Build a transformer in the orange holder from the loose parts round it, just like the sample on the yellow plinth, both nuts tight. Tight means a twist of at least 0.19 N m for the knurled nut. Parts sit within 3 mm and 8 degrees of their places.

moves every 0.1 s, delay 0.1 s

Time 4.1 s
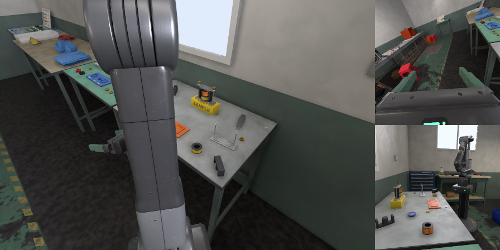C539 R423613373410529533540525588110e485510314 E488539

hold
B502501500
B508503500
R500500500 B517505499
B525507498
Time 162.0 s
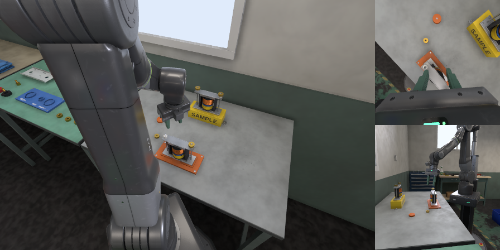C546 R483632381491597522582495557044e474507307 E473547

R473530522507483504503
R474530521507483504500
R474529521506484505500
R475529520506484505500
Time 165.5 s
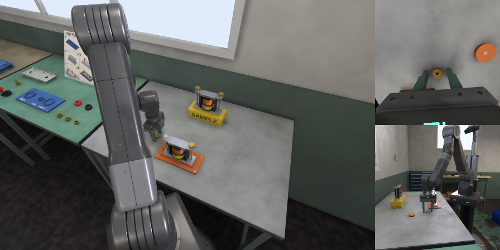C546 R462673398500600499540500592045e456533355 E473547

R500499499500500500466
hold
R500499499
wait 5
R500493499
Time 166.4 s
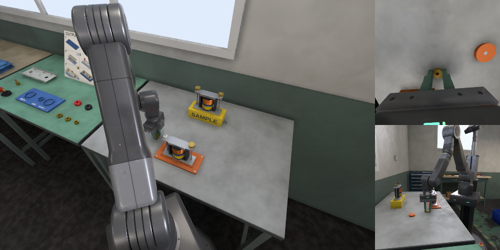C546 R462674398500600499540501592023e456533355 E473547

R500484499501499500500
R501472497501496500500
R503460494500493500500
R506453490500490500500
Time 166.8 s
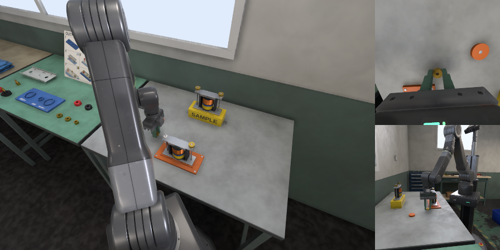C546 R462667397500600500538500593023e457529349 E473547

R509451486499487500500
R512456481499484500500
R514463477500482500500
R515472475500482500500
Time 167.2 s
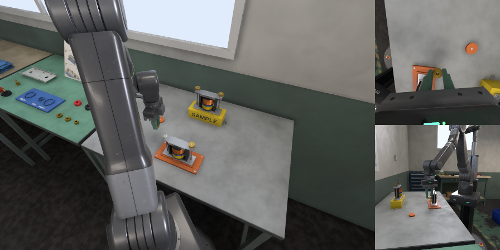C546 R466646392500600500519500598023e463517332 E473547

R516478475499482500500
R515483475499481500500
R514487476500482500500
R512493480500483500500
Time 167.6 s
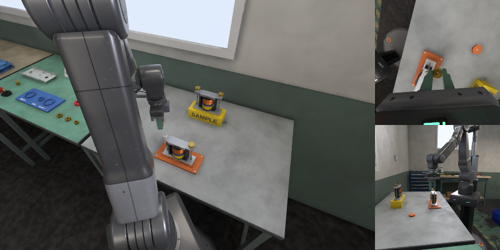C546 R473636381500600500490500600023e468510318 E473547

R510499485500485500500
R506505491500489499500
R502507495500494499500
hold
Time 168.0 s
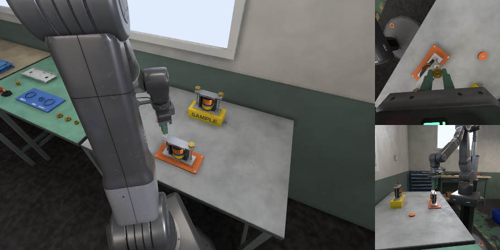C546 R477636374500600500467500594023e470508313 E473547

R500501499500499500500
hold
hold
hold
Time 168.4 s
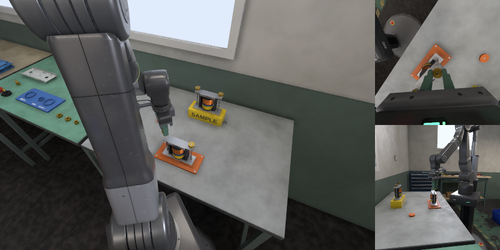C546 R477637374500600500466500594023e470508313 E473547

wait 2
R500503500
R500508500
R500509500
R500508500
R500507499
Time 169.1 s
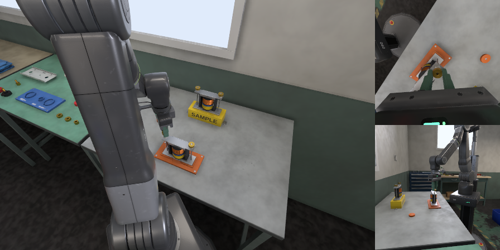C546 R477640374500600500466500594023e469509317 E473547

R500506499
hold
R499501499
hold
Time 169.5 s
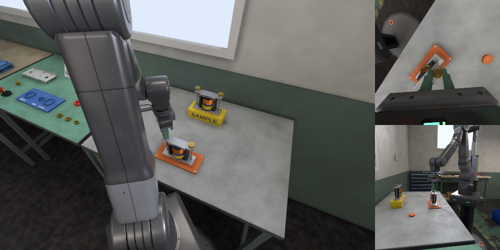C546 R477642374501600500466500594023e469510318 E473547

hold
R499500500500521500500
R499500500500543500500
R499500500500550500500
R499500500500551500500
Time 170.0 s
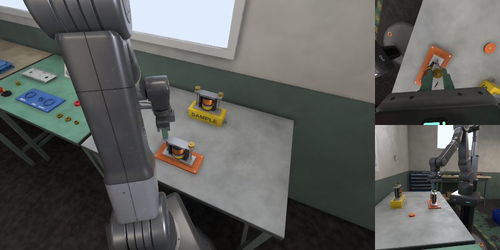C546 R477642374501600500497500600023e469510318 E473547

R499500500500551500500
R499500500501551500500
R499500500501551500500
R499500500500548500510
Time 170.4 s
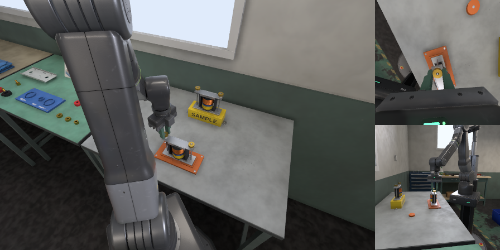C546 R477642374500600500568500574023e469510318 E473547

R500500500500530500509
hold
hold
hold
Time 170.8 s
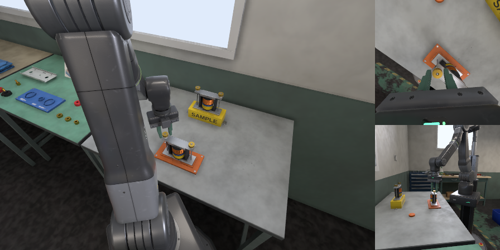C546 R477642374500600500593500536032e469510319 E473547

hold
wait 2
R499500500500479500500
R499500500500457500500
R500499499500450501500
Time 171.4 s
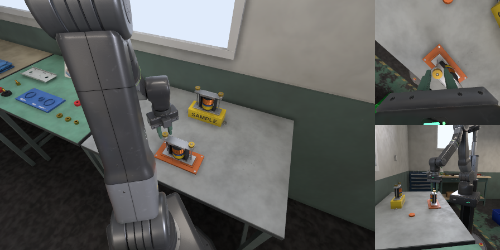C546 R477642374500600500577500564032e469510319 E473547

R500499499500449501500
R500500499501449500500
R500500499500450500500
R500499499500450500500
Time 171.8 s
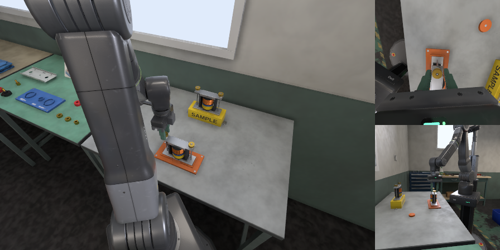C546 R477642374500600500519500598032e469510318 E473547

R500500500500449501500
R500500499500449501500
R500500499500450500500
R500499499500450500500
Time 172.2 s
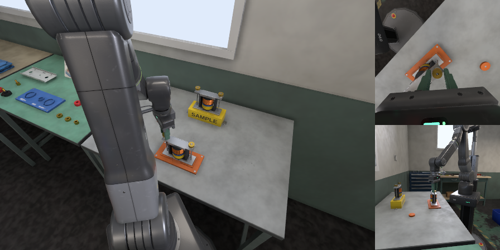C546 R477642374500600500437500578032e469510319 E473547

R500499499500449500500
R500499500500449500500
R499500499500449500500
R499500499500450500500
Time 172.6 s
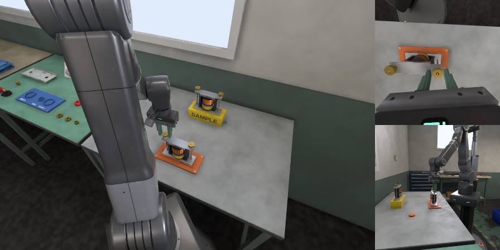C546 R477642374500600499401500511032e469510319 E473547

R500500499500450500500
R500499500500449500500
R500499499500449500500
R500500499500450500500
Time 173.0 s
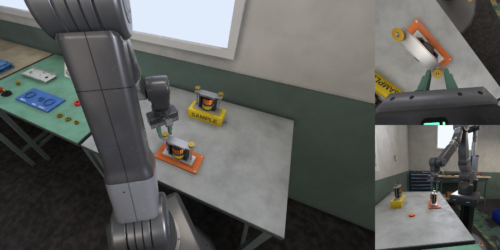C546 R477642374500600499422500438032e469510318 E473547

R500500499500450500500
R500500500500449500500
R500499500500449501500
R500499499500449501500
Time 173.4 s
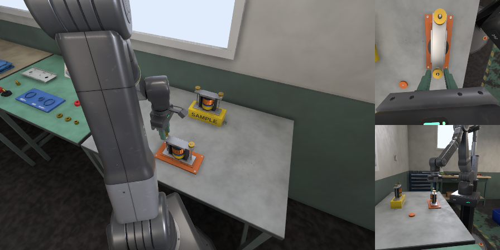C546 R477642374500600500488500401032e469510319 E473547

R500500499500450500500
R500500499500450500500
R500500499500449500500
R500499500500449500500
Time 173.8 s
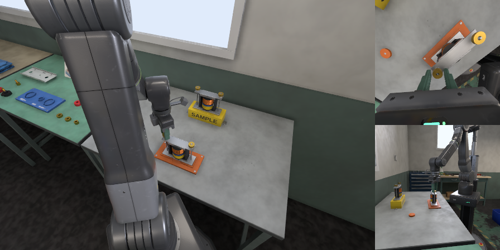C546 R477642374500600499561499421032e469510319 E473547

R500499500500450500500
R500500499500450501500
R500500499500453501468
R500500499500474500500
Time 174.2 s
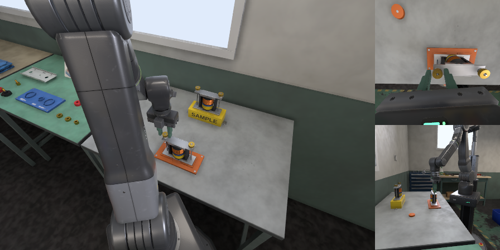C546 R477642374500600499599500485032e469510319 E473547

R499500499501499500500
R499500499501525500500
R500499499500545500500
R500499499500553500500
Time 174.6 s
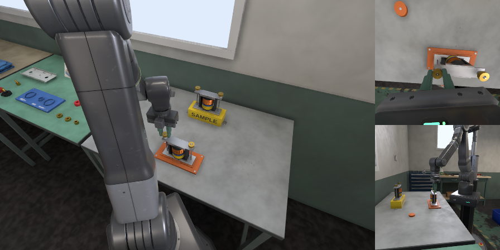C546 R477642374500600500594500465024e469510318 E473547

R500499499500554500500
R500499499500554499500
R500499500500554499500
R499499500500554500500
